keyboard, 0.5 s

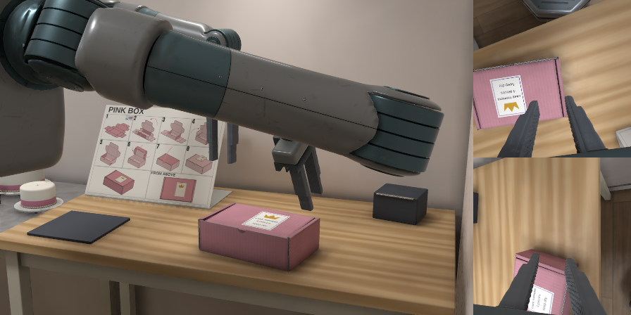R 151 348 1143, 25 88 40, -46 47 -75, 40. L -34 310 1339, 0 100 1, -85 0 53, 40. Base. Camera 529, 0 23 97, 100 0 0

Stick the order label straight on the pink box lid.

esc
